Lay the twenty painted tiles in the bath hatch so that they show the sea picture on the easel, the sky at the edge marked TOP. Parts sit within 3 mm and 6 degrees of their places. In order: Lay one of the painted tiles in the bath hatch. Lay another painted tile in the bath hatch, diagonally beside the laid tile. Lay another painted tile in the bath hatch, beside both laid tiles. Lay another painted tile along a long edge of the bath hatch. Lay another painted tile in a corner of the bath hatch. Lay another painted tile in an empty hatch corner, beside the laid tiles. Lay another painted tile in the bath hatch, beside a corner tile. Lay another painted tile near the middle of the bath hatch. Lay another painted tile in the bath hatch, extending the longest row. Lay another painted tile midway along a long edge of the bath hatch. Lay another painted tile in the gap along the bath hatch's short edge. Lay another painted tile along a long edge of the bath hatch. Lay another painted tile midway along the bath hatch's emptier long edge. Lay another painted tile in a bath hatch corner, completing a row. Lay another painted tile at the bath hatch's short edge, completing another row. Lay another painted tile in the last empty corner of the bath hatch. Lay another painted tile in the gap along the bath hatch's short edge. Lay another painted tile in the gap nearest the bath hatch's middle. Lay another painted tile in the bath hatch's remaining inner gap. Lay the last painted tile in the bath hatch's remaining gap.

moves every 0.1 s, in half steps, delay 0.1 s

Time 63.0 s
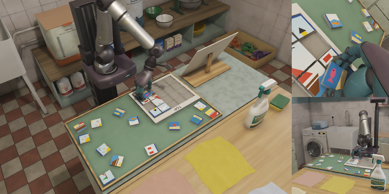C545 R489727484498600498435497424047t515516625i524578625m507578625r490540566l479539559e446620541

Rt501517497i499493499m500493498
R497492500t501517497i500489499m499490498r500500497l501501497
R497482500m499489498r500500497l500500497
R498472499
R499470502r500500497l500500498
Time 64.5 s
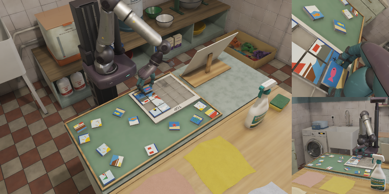C545 R491724493491599494418489444045t515517624i524577626m506577625r490542556l478542551e453622541

hold
hold
hold
R499506502
R500510500500502500500
R500514500
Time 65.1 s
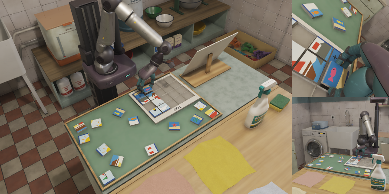C545 R491725493491599494417489445045t515517624i524577626m506577625r490542556l478542551e453622541

R500512500t501513498i499493499m500493499r500501500
Rt500505500i500498500m500498500r500501500
Rt500499500i500501500m500501500r500499500
Rt500497500i500503500m500503500r500499500
Rt500495500i500505500m500505500
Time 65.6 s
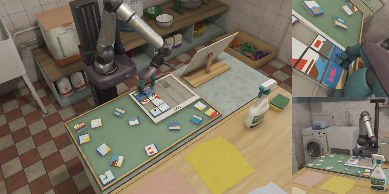C545 R491727493491599494417489445048t515516625i524578626m507579626r490542556l478542551e455623540

Rt500494500i500506500m500506500r500499504l500498504
Rt500496500i500503500m500503500l500499503
Rr500499507l501498506
R497498500m500499500r500499505l501499503
R497490500r500499504l500500502
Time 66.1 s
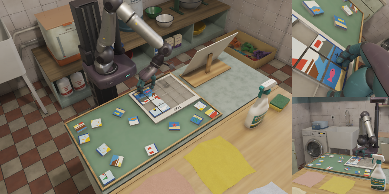C545 R491727493491599494417489445058t515510625i524583626m507584626r490540563l479539556e455623540

R496480499l500500502
R491468496r500500502
R481462488
R459466474501498498500l500500502
R434474457
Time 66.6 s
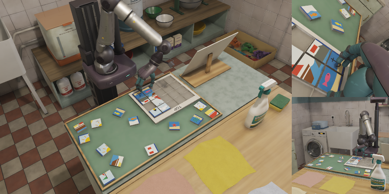C545 R490722492491599494417489445058t515510625i524583626m507583626r490540566l478539558e452622541

R406484436501498498500
R385490420501498496500
R371492412501498496500
R367494411501498496500
R365496410502496497500
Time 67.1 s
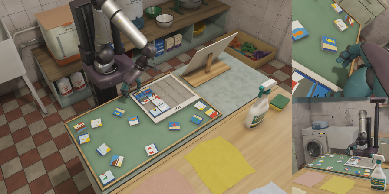C545 R469719478493600495418492444058t515510625i524583626m507583626r490540566l478540559e440619544

R366496408
R366498408501496498500
R366500408501498498500
R366502408501498498500
R365502407500498497500
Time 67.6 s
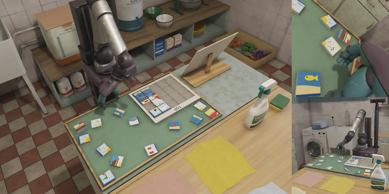C545 R442719459496600498419495442058t515510625i524583626m507583626r490540566l478540560e434618545

R365504407500496497500
R368510409500496497500
R380518416501496498500
R398528430501498498500
R424530447
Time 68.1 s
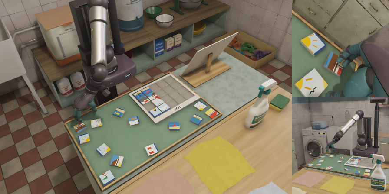C545 R416721440498600499420498440058t515510625i524583626m507583626r490540566l478540560e438620534

R450528467
R473518482
hold
R497502498
hold
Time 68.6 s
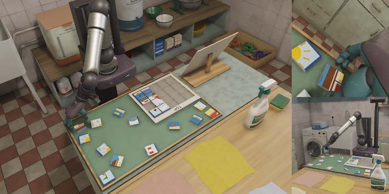C545 R407726434498600499420498440058t515510625i524583626m507583626r490540566l478540560e440623524

hold
R499500502
hold
R499502502
R499514502
R498526503
R498530503
R499524502t500506500i500494500m500494500
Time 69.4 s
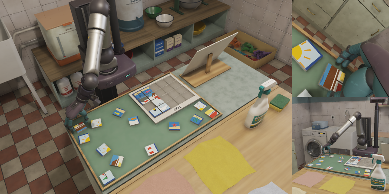C545 R407728434498600499420498440058t515510625i524583626m507583626r490540566l478540560e441623523

R499514502t500512500i500488500m500488500
Ri500488500m500488500
Rt500502500i500500499m500500499
Rt501509498i499500499m500499498r500500499l501500499
Rt501516498i499497499m499496498r500500497l501500497
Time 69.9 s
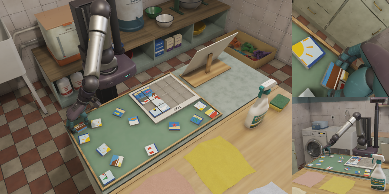C545 R407730434498600499420498440047t515514625i524575626m507575626r490540566l478540560e442624521

Rt501518497i499493499m499493498
R497492500t501518497i500491499m499491498r500500497
R499482502t501518497i500490499m500491498r500500497l500500498
R504470501500494500500l500500498
R516460505498486499500r500500497l500500498
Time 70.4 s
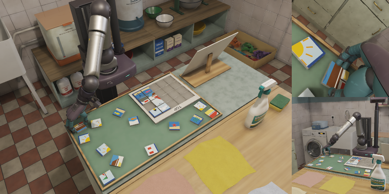C545 R407730434498600499420498440045t515516624i524576625m506576625r491540562l479540556e442624522

R538456509500468500500r500500497l500501498
R563458516501448498500
R594464522501424498500r500501498l500501498
R613468526502408497500
R618478530501404498500
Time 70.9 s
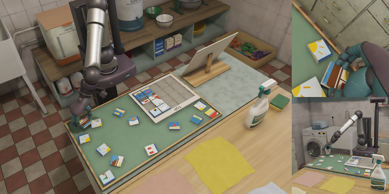C545 R419721437499600499444499417045t515516624i524576625m506576625r491540558l479541553e435619536

R613484531501406498500r499501499l500501498
R605492530501412498500
R601494532501416498500
R600496534503418500500r500501499
R602496540503414500500
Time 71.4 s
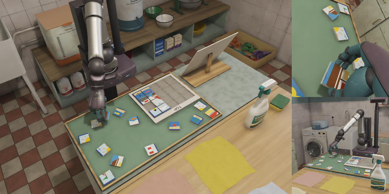C545 R442719443499600501506501400045t515516624i524576625m506576625r490541557l478542551e430618543

R610498546503408500500
R616498556503400500500
R623498563504394498500
R625498573504390498500
R627500581504390498500
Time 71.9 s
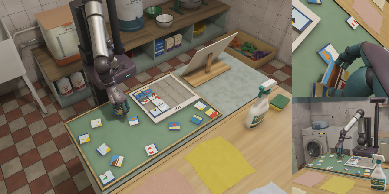C545 R465719454496600502568504427045t515516624i524576625m506576625r490542556l478542551e430618542

R623500589503390500500
R623502596503390500500
R622504601502388501500
R620504607502388501500
R611510602502396501500e520514437
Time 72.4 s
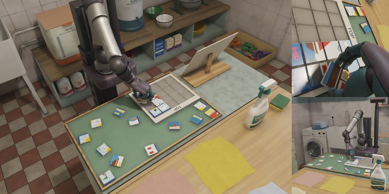C545 R489719470494600500599506490045t515516624i524576625m506576625r490542556l478542551e431619537

R595518593502408501500
R574524574502428501500
R551526552502450501500
R530520533501470498500
R513512515501486498500
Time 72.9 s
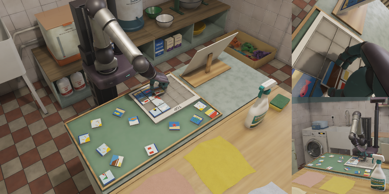C545 R508723488493600496586508550045t515516624i524576625m506576625r490542556l478542551e436622525

hold
hold
hold
hold
R497504500
R496508502
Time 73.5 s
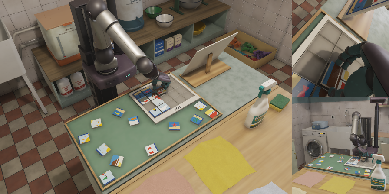C545 R510725490494600496583507555045t515516624i524576625m506576625r490542556l478542551e437623522

R498510503
R499510502t501514498i499493499m500494499r500501500
R499506502t500505500i500498500m500498500
Rt500499500i500501500m500501500r500499500
Rt500497500i500503500m500503500r500499500
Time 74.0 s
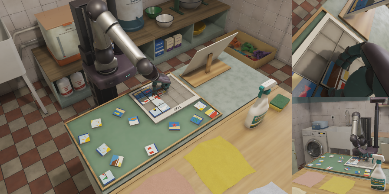C545 R510727490494600496583507555047t515515625i524577626m507577625r490542556l478542551e438623521

Rt500495500i500505500m500505500
Rt500495500i500506500m500506500r500499504l500498504
Rt500497500m500504500l500499503
Ri500502500r500499507l501498506
R497496500t501501500l500500503
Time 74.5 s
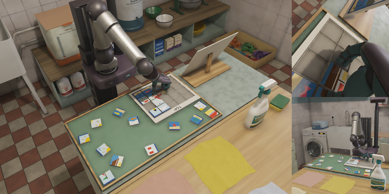C545 R510727490494600496583507555058t514510624i524583626m507583625r490541560l478540554e438623521

R497488500r500500504l500500503
R497478500l500500502
R495468494r500500502
R491462483500504500500
R477468457500510500500l500500501
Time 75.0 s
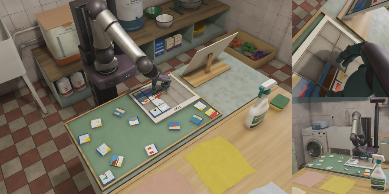C545 R509723489494600496583507555057t515511624i524583626m507583625r490540565l478540558e437623523

R462476431501516498500
R445486400501524498500
R433492376502528497500
R429494363502532497500l501499501
R425494357501534496500
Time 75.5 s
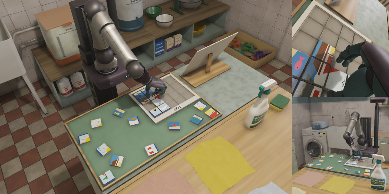C545 R500719471495600498590505543057t515511624i524583626m507583625r490540566l478540559e435623521

R425494357500534497500
R424496359500534497500
R424498359500532497500
R424500356500534497500
R425500357500534497500
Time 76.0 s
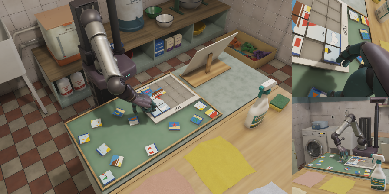C545 R484719438498600500598502517057t515511624i524583626m507583625r490540566l479539560e431630505

R425500357500534497500
R424502359500534497500
R424504359498534496500
R425506357498534496500
R427510361498532496500
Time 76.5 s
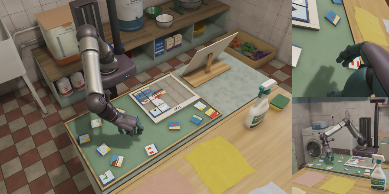C545 R470719411500600501600500495057t515511624i524583626m507583625r490540566l479539560e428639493

R435518375498530496500
R443528396498524499500
R460530424498518499500
R472528451498512499500
R487518475
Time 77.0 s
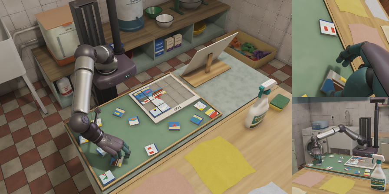C545 R458725387502600500597498476057t515511624i524583626m507583625r490540566l479539560e424658477

hold
hold
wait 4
R502496504
hold
hold
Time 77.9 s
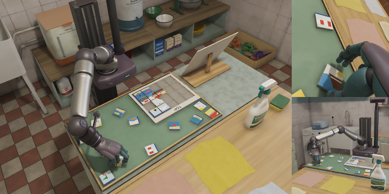C545 R457726386502600500597498475057t515511624i524583626m507583625r490540566l479539560e424659476

hold
hold
R499512502
R499526502
R499532502
R500526500t500506500i500494500m500494500
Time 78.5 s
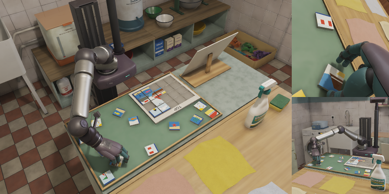C545 R457728386502600500597498475057t515511624i524583626m507583625r490540566l479539560e424660475

Rt500512500i500488500m500488500
R500506503t500512500i500488500m500488500
R500502503t500503500i499500500m499500500
Rt500510498i499499499m499499498r500500498l500501498
Rt501517497i499496499m499496498r500500497l500500497
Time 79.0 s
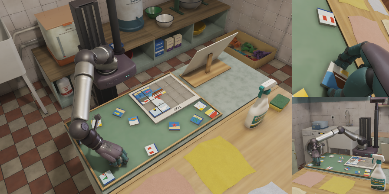C545 R457730386502600500597498475046t515515625i524576626m507576626r490540566l479539560e424660475

R500500503t501518497i499493499m500493498l501500497
R500492503t501518497i499490498m500491498r500500497l501500497
R502480504m500490498r500500497
R504468508500502500500l500500498
R509458517r500500497l500500498
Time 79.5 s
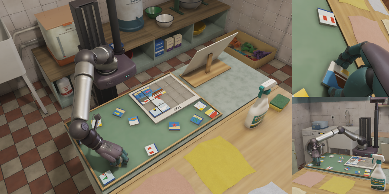C545 R457730386502600500597498475045t515517624i523577625m506577625r490540562l479539555e424660475

R523456543500508500500e516438542
R539456568500512500500t501518497r500501497l500501498
R556460601500518500500
R568468622500522500500
R575478635500524500500r499501499l500501499
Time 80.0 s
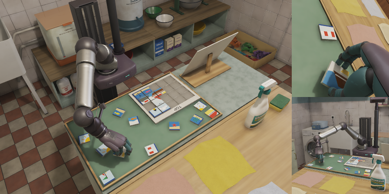C545 R464721397502600500595498467045t515517624i523576625m506576625r491541558l479540552e428642490

R579486641500526500500
R578492642500526500500
R578496642500526500500r500501499l500501499
R576498641500526500500
R576498641500526500500
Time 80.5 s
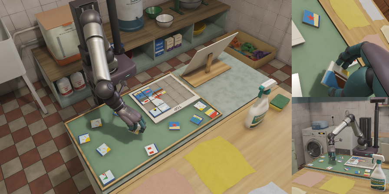C545 R479718423502600499588498452045t515517624i523576625m506576625r490542557l478541552e432628510

R577498639502526501500
R577500639502526501500
R577500639500526500500
R574500637500524500500
R570500626500522500500
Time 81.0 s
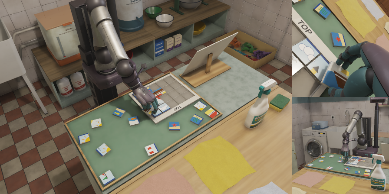C545 R495719452501600499577498436045t515517624i523576625m506576625r490542556l478542551e435620533

R562500613500520500500
R560500603501520498500
R556502601501520498500
R555502600501520498500
R554508597498520499500
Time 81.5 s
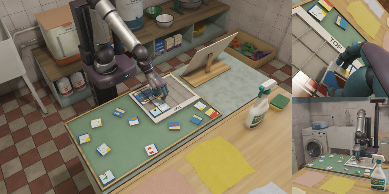C545 R510719479501600499566499424045t515517624i523576625m506576625r490542556l478542551e434618546

R552518593498518499500
R547526581498516499500
R535528559501512498500
R521524539501508498500
R510514520
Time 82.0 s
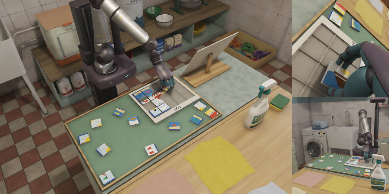C545 R520724495501600499557498418045t515517624i523576625m506576625r490542556l478542551e438619546

hold
hold
hold
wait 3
R495498496
hold
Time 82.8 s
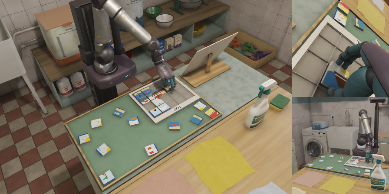C545 R521725497501600499556498417045t515517624i523576625m506576625r490542556l478542551e439619546

hold
Rt500518497r500501499
hold
R497500500
hold
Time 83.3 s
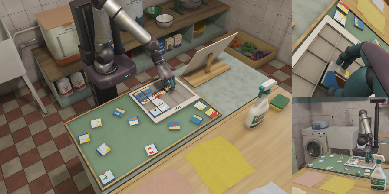C545 R521725497501600499556498417045t514517624i523576625m506576625r490543556l478542551e439619546

R497502500
R496506502500502500500
R496510502
R496512502
R497510500t500510499i500495500m500495499
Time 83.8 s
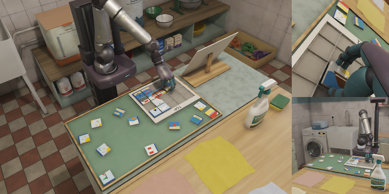C545 R521727497501600499555498417045t514517624i523576625m506576625r490543556l478542551e440619546

Rt500501500i500499500m500499500
Rt500498500i500502500m500502500
Rt500496500i500504500m500504500
Rt500495500i500506500m500506500r500499502l500499501
Rt501496500r500498504l500498504
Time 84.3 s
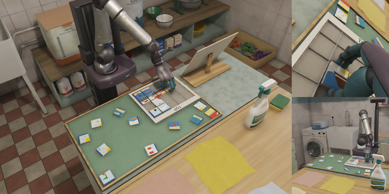C545 R521728497501600499555498416051t514513625i524579625m506579625r490543556l478542551e441619545

Rr500498507l501497504
Rt501500500l501499505
R497494500
R497486500r500500502l500500503
R498474496r500500502l500499502
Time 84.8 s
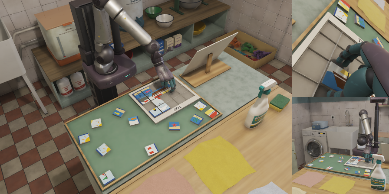C545 R521728497501600499555499416058t515510625i524583625m506583625r490541563l479540556e440619546

R498464489498496499500r500500502l500500502
R499462472500488500500r500500502
R500466444500478500500
R502472421500468500500
R502482408500464500500
